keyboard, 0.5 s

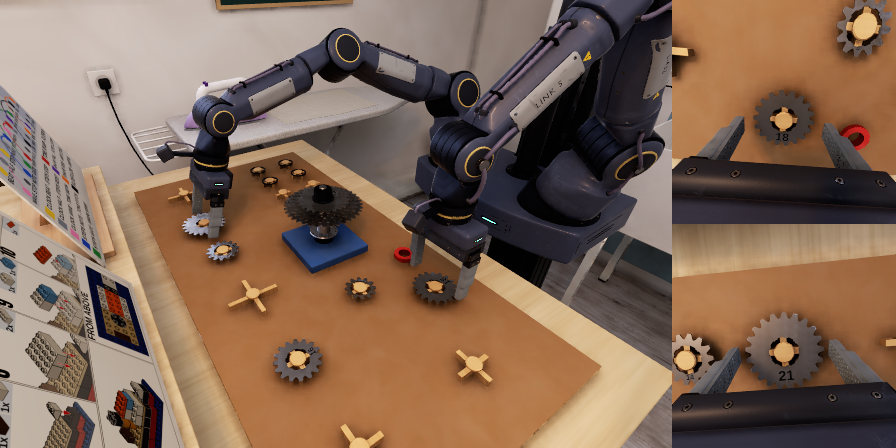R -283 448 676, -23 96 -16, -56 0 83, 103. L 174 429 479, 0 100 0, -56 0 83, 91. Base. Camera 482, 0 56 83, 100 0 0

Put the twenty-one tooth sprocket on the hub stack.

R> f1 x37
